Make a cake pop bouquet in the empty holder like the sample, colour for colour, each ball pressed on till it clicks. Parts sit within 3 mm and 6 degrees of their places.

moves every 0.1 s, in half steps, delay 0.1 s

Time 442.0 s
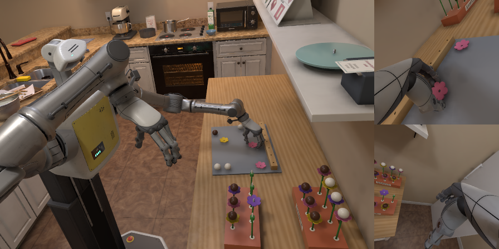C532 R470606393500600500581500441104t509490633i525612635m507613635r489613631e406569334 L568737562500600500417500556046t513482634i526420636m507420635r489456570e462675587

Lt500493499i500503499r500500497
Lt500494500r500500497
Lt500494500i499504500m500503500r500500497
hold
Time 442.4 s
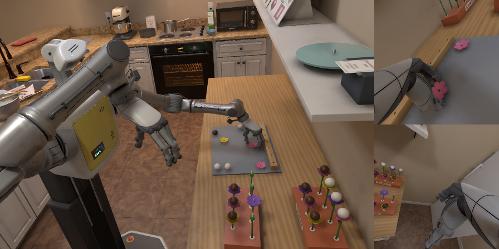C532 R470606393500600500581500441104t509490633i525612635m507613635r489613631e406569334 L568737562500600500417500556045t513481634i526420635m507420635r489456566e462675587

L496484498r500499498
L497468494
L492454477
L488446457
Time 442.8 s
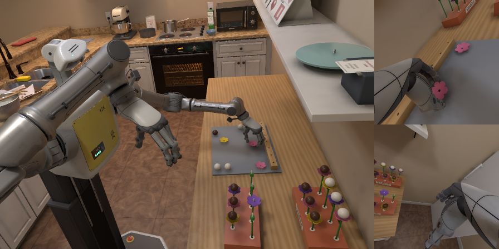C532 R470606393500600500581500441104t509490633i525612635m507613635r489613631e406569334 L568733561500600500417500556045t513482634i526420636m507420636r489455564e461674588

L483442438
L481442424500502500500
L479444414
L480446410
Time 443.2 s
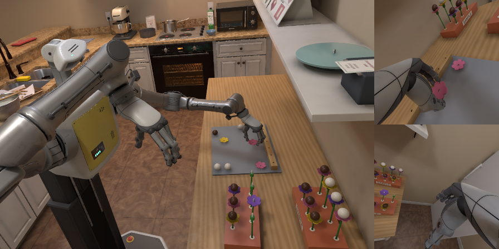C532 R470606393500600500581500441104t509490633i525612635m507613635r489613631e406569334 L564720545501600500418500557045t513482634i526420636m507420636r489455564e461674589

L478446408500502500500
L478444406500504500500
L478442406
L476444406498502502500
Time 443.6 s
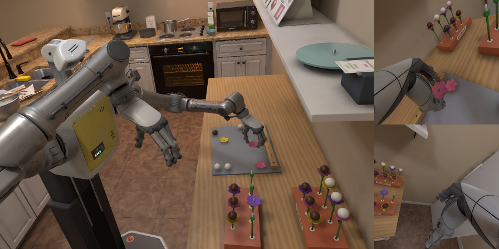C532 R470606393500600500581500441104t509490633i525612635m507613635r489613631e406569334 L560708525501600501418500558045t513482634i526420636m507420636r489455564e466674584

L476444406
L478444406500502500500
L476444404500504500500
L476446404
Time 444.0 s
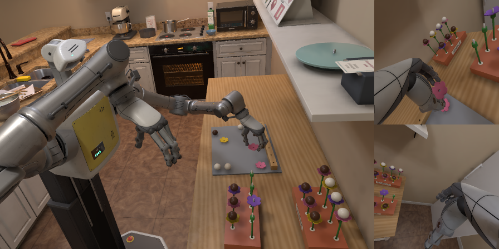C532 R470606393500600500581500441104t509490633i525612635m507613635r489613631e406569334 L556698507500600501419500559045t513482634i526420636m507420636r489455564e472674578

L476452402
L477456400498504500500
L475462397
L475470395
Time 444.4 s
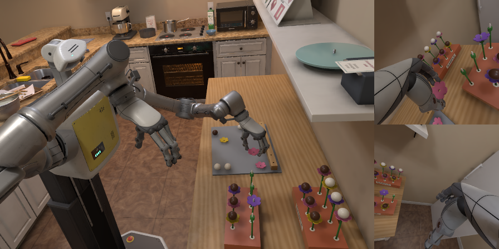C532 R470606393500600500581500441104t509490633i525612635m507613635r489613631e406569334 L551687482500600500421500561045t513482634i526420636m507420636r489455564e483674562

L475478395500502500500
L473484393
L473492393500502500500t500494499m500503499
L475498393498502500500
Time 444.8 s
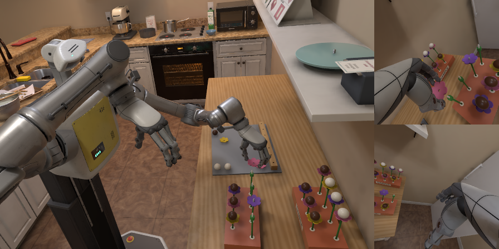C532 R470606393500600500581500441104t509490633i525612635m507613635r489613631e406569334 L547684459500600500421500562045t513482634i526420636m507420636r489455564e490674544

L475500395498502500500t500494499
L473500395t500494499
L473502393500502500500t500494499
L473502393t500494499
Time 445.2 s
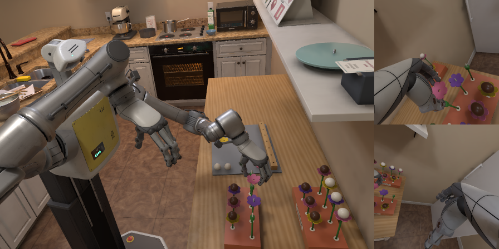C532 R470606393500600500581500441104t509490633i525612635m507613635r489613631e406569334 L542685436499600500422499563045t513482634i526420636m506420635r489455564e492673525

L475500399498502498500t500494499
L476500408498502498500t500494499
L482500428t500494499
L488500453t500494499
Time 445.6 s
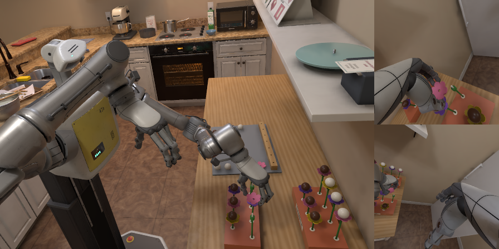C532 R470606392500600500581500441104t509490633i525612635m507613635r489613631e406569334 L538686417500600501423500564045t513482634i526420636m506420635r489455564e492671511

L494498477t500494500
Lt499494500
L498498504t499494500
Lt500494499
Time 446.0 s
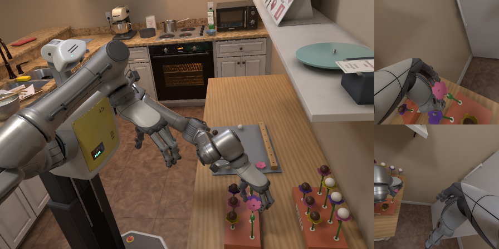C532 R470606393500600500581500441104t509490633i525612635m507613635r489613631e406569334 L537686412500600500423500563045t513482634i526420636m506420635r489455564e492670506

Lt499493499
Lt499494499
L497500506t499494499
Lt499494499
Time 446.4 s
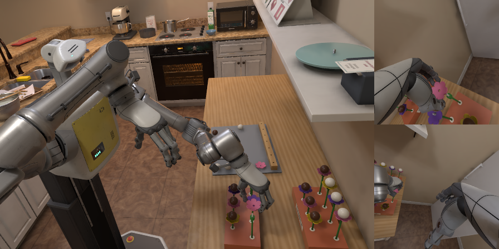C532 R470606392500600500581500441104t509490633i525612635m507613635r489613631e406569334 L537686412500600500423500563045t513482634i526420636m506420635r489455564e492671506

L499498506t499494499
Lt499494499
Lt499494499
Lt499494499
L496506502t499494499
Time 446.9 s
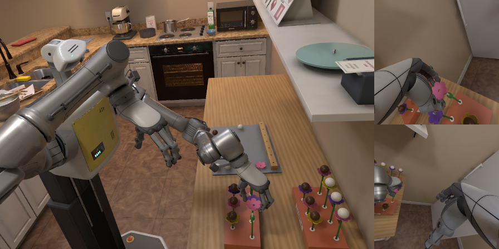C532 R470606393500600500581500441104t509490633i525612635m507613635r489613631e406569334 L537686413500600500423500563045t513482634i526420636m506420635r489455564e492671506

L494520499t499494499
L494528497t499494500
L494528497t499494500
L496526502t499494500
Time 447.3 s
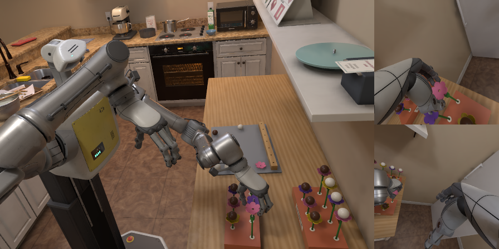C532 R470606393500600500581500441104t509490633i525612635m507613635r489613631e406569334 L536691412500600500423500563045t513482634i526420636m506420635r489455564e490673506

L498524504t499493499
L500518502t499493499
L502512496t499494499
L505510494t499494499
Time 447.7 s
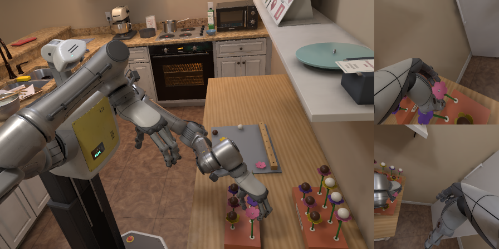C532 R470606393500600500581500441104t509490633i525612635m507613635r489613631e406569334 L536696411500600500423500563045t513482634i526420636m506420635r489455564e489675506

L506508495t499494499
L504506496t499494499
Lt499494499
Lt499494499
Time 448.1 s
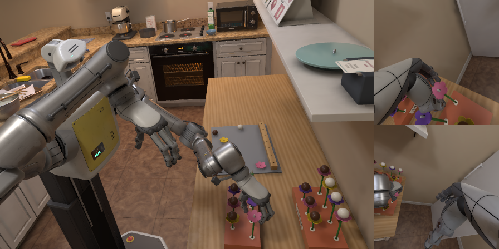C532 R470606392500600500581500441104t509490633i525612635m507613635r489613631e406569334 L538698410500600500423500563045t513482634i526420636m506420635r489455564e488675505

Lt499494499
Lt499494499
Lt499497500i500501500m500501500
L498500502t500500501i500501500m500501500
Lt500501500i500499500m500499500
hold
L500488502t500501500i500498500m500498500
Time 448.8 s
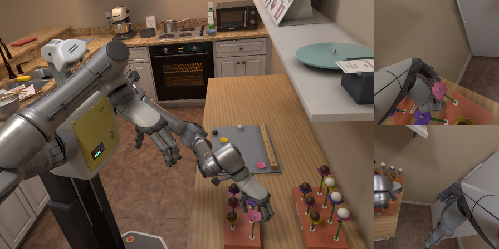C532 R470606393500600500581500441104t509490633i525612635m507613635r489613631e406569334 L537698410500600500423500563048t513483634i526420636m506420635r489455564e488675505

L500472502t500501500i500498500m500498500
L499458506t499504500i500495500m500494500
L497454510i500494500m500494500r500501503
L496460526t500502500r500501505
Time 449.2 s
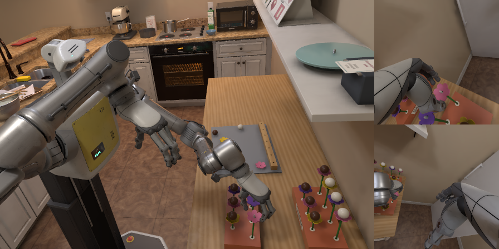C532 R470606392500600500581500441104t509490633i525612635m507613635r489613631e406569334 L538692410500600500423500563054t513486634i526416636m506415635r489455564e490672505

L497470552r500501506
L497478578t500499500
L496486594
L495490602r500500501e501512584
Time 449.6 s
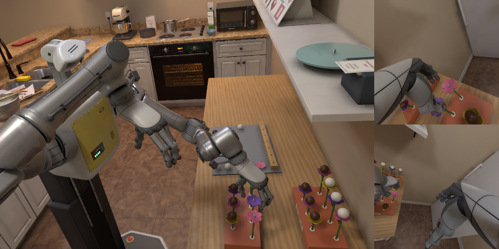C532 R470606392500600500581500441104t509490633i525612635m507613635r489613631e406569334 L537686422501600500423501563058t513487634i526412636m506412635r490457570e491675516

L495494608
L496496612
L496498612
L494500612502496502500
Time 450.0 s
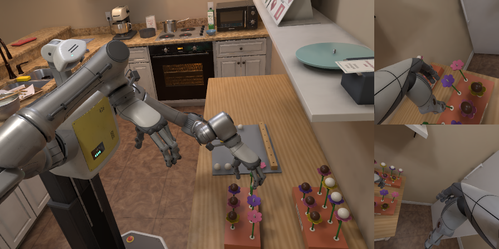C532 R470606393500600500581500441104t509490633i525612635m507613635r489613631e406569334 L536685445501600499423501563058t513486634i526412636m506412635r489457571e488678536

L494502614502488502500
L494506612502482502500
L496510612502476500500
L496516610500474500500
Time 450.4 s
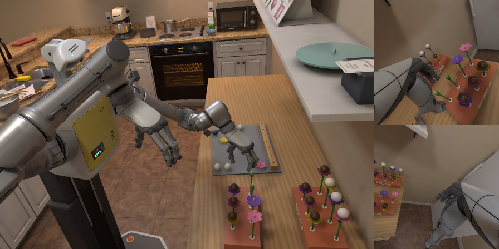C532 R470606393500600500581500441104t509490633i525612635m507613635r489613631e406569334 L535686469500600500417501556058t513486634i526412636m506412635r489457571e481681555

L495522608500472500500
L495528608502468502500
L495532606502466502500
L495536606502464500500
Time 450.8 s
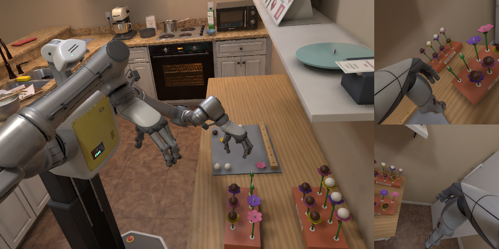C532 R470606393500600500581500441104t509490633i525612635m507613635r489613631e406569334 L534690489500600499408501539058t513486634i526412636m506412635r489457571e472683566

L495538604502464500500
L495540604502462500500
L495542604502462500500
L495542602502462500500
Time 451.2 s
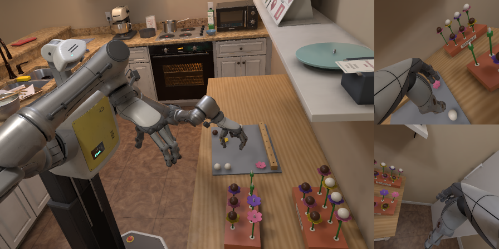C532 R470606393500600500581500441104t509490633i525612635m507613635r489613631e406569334 L533699514500600499400500509058t513486634i526412636m506412635r489457571e454688580

L495540602502462500500
L495540602502462500500e445504531
L495540602502462500500e447504528
L493540602502464500500e450506522
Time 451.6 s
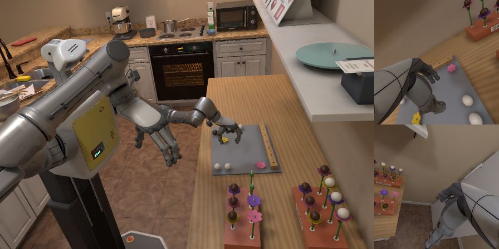C532 R470606393500600500581500441104t509490633i525612635m507613635r489613631e406569334 L532708536500600500402500482058t513486634i526412636m506412635r489457571e442689586

L493542602502466500500e450506520
L495540602502468498500e454504518
L495540602502470498500e459502514
L493540600500472500500e463500513
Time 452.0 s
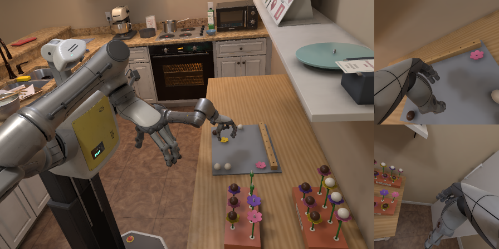C532 R470606393500600500581500441104t509490633i525612635m507613635r489613631e406569334 L530717558500600500409500458058t513486634i526412636m506412635r489457571e431690590

L494538596500474500500
L495532582502480500500
L497524560502488500500
L497512536502492498500
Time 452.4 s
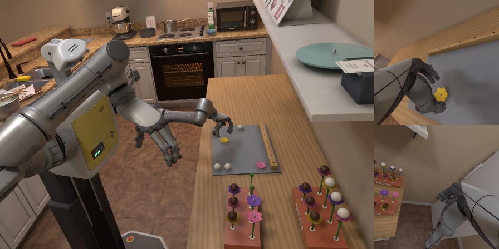C532 R470606393500600500581500441104t509490633i525612635m507613635r489613631e406569334 L529724577499600499417499444058t513486634i526412636m506412635r489457571e425689592

L497504514
hold
hold
hold
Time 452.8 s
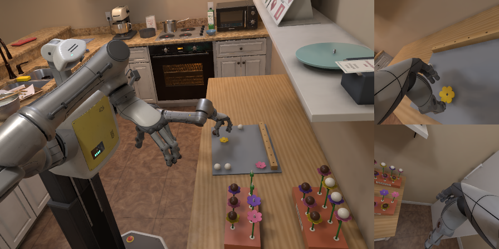C532 R470606393500600500581500441104t509490633i525612635m507613635r489613631e406569334 L529726581500600500419500442058t513486634i526412636m506412635r489457571e425690592

hold
L498496496
hold
hold
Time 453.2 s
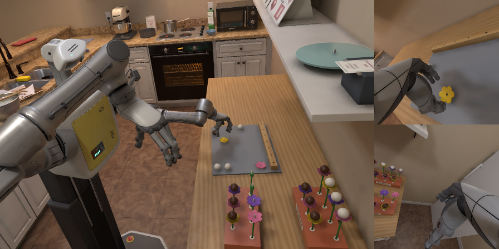C532 R470606393500600500581500441104t509490633i525612635m507613635r489613631e406569334 L529726580500600500419500442058t513486634i526412636m506412635r489457571e425690592

L498498498
hold
L498500500
L498514500
L500528498
L500536500
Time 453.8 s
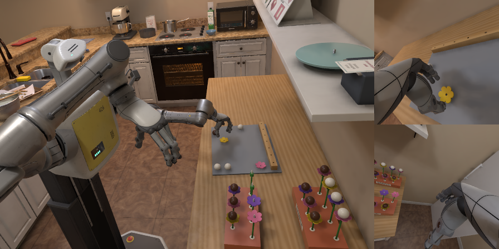C532 R470606393500600500581500441104t509490633i525612635m507613635r489613631e406569334 L530728580500600500419500442058t513486634i526412636m506412635r489457571e424691591

L500538500500502500500
L498534500
L498528500
L496516500
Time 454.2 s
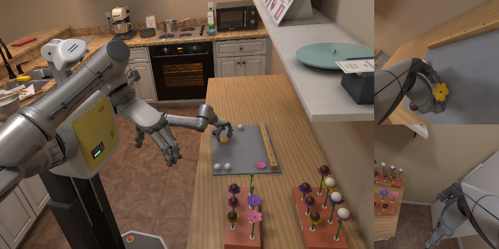C532 R470606393500600500581500441104t509490633i525612635m507613635r489613631e406569334 L530736580500600500418500442058t513486634i526412636m506412635r489457571e423693589

hold
hold
hold
Lt501496500i500504500m500504500
Lt501495500i500505500m500505500
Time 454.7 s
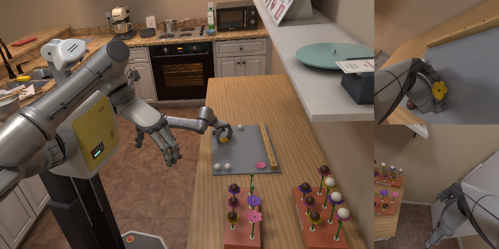C532 R470606393500600500581500441104t509490633i525612635m507613635r489613631e406569334 L530737580500600500418500442057t513485634i526412636m506412635r489457571e423693589

Li500505500
Lt501496500i500505500m500505500
Lt501496500i500506500m500505500
Lm500505500
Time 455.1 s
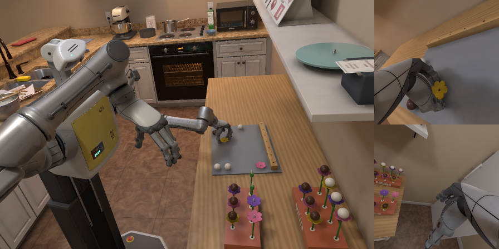C532 R470606393500600500581500441104t509490633i525612635m507613635r489613631e406569334 L530737580500600500418500442046t513481634i526418636m506419636r489457571e423693589

Lt500499500i500501500m500501500
Lt500495499i499502499m500501499r500500499
Lt500494499r500500497
Lt500493499i499504499m500503499
Lt500494500r500500497
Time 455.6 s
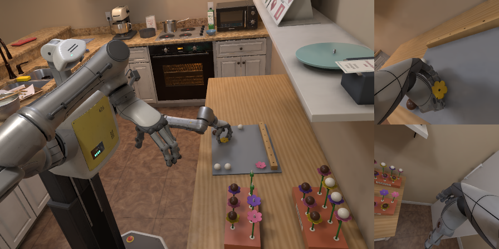C532 R470606393500600500581500441104t509490633i525612635m507613635r489613631e406569334 L530737580500600500418500442046t513481634i526418635m506419635r490457569e423693589

Lt500494500r500500497
hold
L498492500t500494499r500499497e505494506
L498478498500504500500
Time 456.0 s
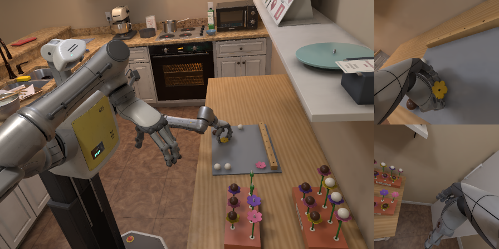C532 R470606393500600500581500441104t509490633i525612635m507613635r489613631e406569334 L530737580500600500418500442045t513480634i526418635m506420635r490456565e423693590

L501462486500508500500
L503452464500514498500
L503450440500520498500
L505450424500522500500
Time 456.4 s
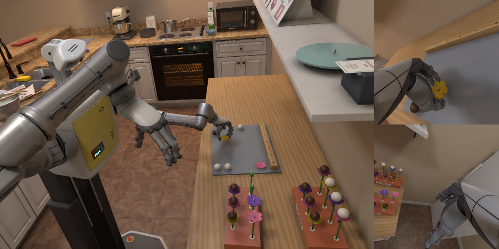C532 R470606393500600500581500441104t509490633i525612635m507613635r489613631e406569334 L530728573500600500413501451045t513480634i526418635m506420635r489456564e425691591

L505452414500524500500
L506456406500526500500e545494490
L507456400500528500500e551494486
L509456398498528502500t500494499i500503500r500499499e556496481
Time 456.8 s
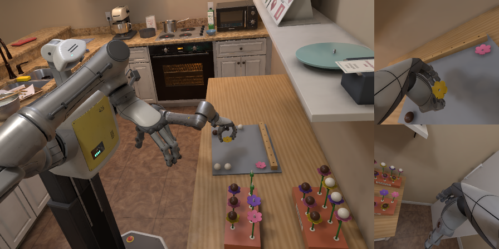C532 R470606393500600500580500441104t509490633i525612635m507613635r489613631e406569334 L533719553501600501405501468045t513480634i526418635m506420635r489456564e434690589

L509456398498530502500t500494499e558496477
L507454398498532500500t500494499e561494473
L507454396498534500500t499494500e561494469
L507456396498534500500t499494500e565492466
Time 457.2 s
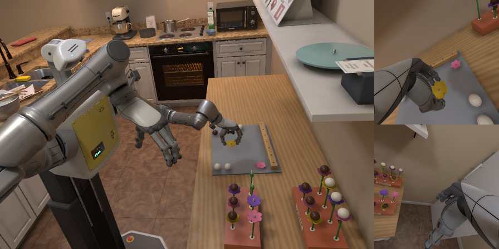C532 R470606393500600500581500441104t509490633i525612635m507613635r489613631e406569334 L535709531500600501400500491045t514480634i526418635m506420635r489455563e447689584

L507458398500532500500t499494500e566490462
L507456396498532500500t500494499
L507454396498534500500t499494499
L507456398498534500500t499494499
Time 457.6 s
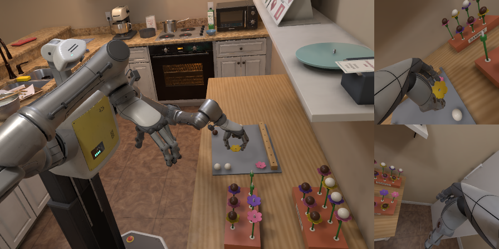C532 R470606393500600500581500441104t509490633i525612635m507613635r489613631e406569334 L537702511500600501401500513045t513480634i526418635m506420635r489455563e457687578

L507456398498532500500t499494499
L507458398498530500500t499494499
L509460396498530500500t499494499
L509466396498530500500t499494499
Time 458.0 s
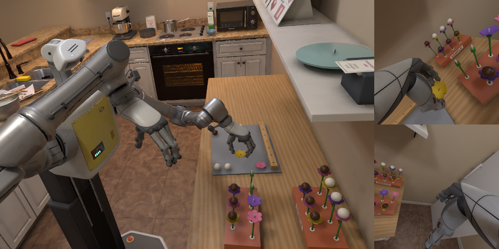C532 R470606393500600500581500441104t509490633i525612635m507613635r489613631e406569334 L540692486500600501408500538045t514480634i526418635m506420635r489455563e475682563

L507470394498528500500t499494499
L507474394500524500500t499494499
L507480394500522500500t499494499
L507486398498520500500t499494499
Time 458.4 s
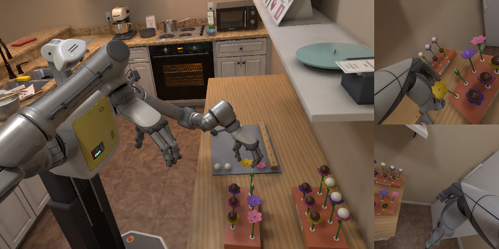C532 R470606393500600500581500441104t509490633i525612635m507613635r489613631e406569334 L542687463500600501417499555045t514480634i526418635m506420635r489455563e486678546

L506492412498518500500t499494499
L503494438498514500500t499494499
L501496464t499494499
L499498488t499494499
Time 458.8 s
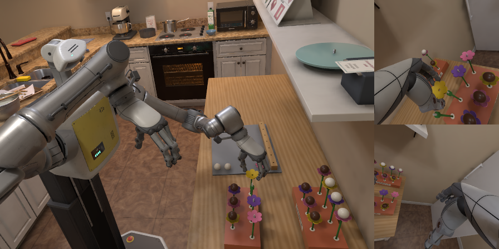C532 R470606392500600500581500441104t509490633i525612635m507613635r489613631e406569334 L543686448500600501423499563045t514480634i526418635m506420635r489455563e490675536

Lt499494499
Lt499494499
Lt499494499
Lt499494499
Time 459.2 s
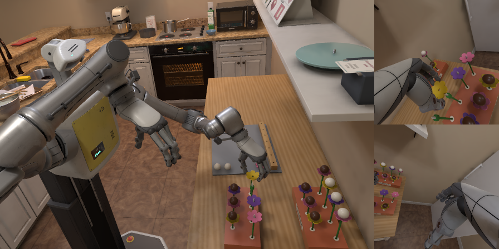C532 R470606393500600500581500441104t509490633i525612635m507613635r489613631e406569334 L543686448500600500423500563045t514480634i526418635m506420635r489455563e490675535

Lt499494499
L500498504t499494499
Lt499494500
Lt499494500
Lt499494499m501502500
Lt499494499
